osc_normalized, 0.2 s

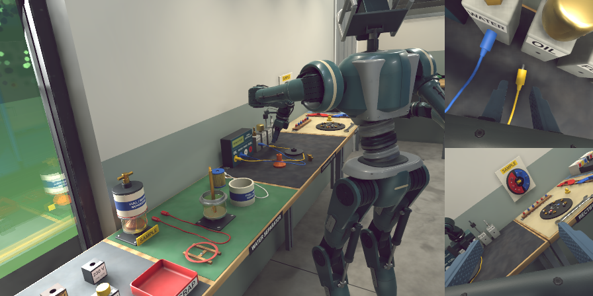R 279 -341 188, 96 26 -7, 22 -91 -34, 110. L 557 125 52, 22 25 -94, 73 -68 -1, 33. Base. Camera -924 919 567, 90 -30 -31, -34 -93 -10

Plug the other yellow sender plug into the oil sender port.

[0.000, 0.000, 0.000, 0.000, 0.000, 0.000, -1.00, 0.000, -0.001, -0.002, 0.000, 0.000, 0.000, 0.41, 0.000, 0.000, 0.000]
